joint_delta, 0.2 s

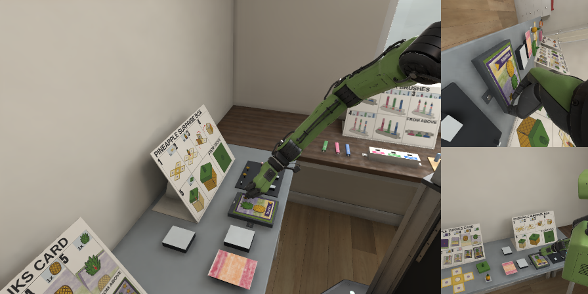R joints -38 50 87 1 -9, 311 -488 39, 41 -53 -74, 74 67 -7, 8, tips 15 30 124, 15 62 125, 6 44 74, -10 40 66. Torso joints 783. Camera 745 150 728, -38 -76 -53, -89 45 -2

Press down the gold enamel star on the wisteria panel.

R499498500499500501t500500500i500503501m500500500r500500499
